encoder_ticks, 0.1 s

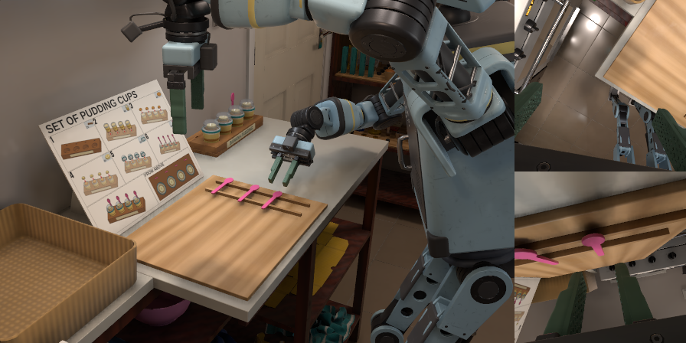R joints 27 45 -36 120 74 -47 145, 392 -97 923, 28 81 -51, -95 32 -1, 30. L joints -24 142 41 75 130 -91 20, 507 362 1256, 0 0 -100, 0 -100 0, 110. Torso joints 494. Base. Camera 290 1198 1560, 11 -90 -43, -99 -13 2
2359,2559,1635,3414,2892,1518,3700,30,1769,3661,2512,2900,3521,1009,2270,110,494,0,0,2048

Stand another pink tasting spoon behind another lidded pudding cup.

2361,2558,1629,3413,2888,1523,3705,30,1769,3661,2512,2899,3521,1009,2270,110,494,0,0,2048
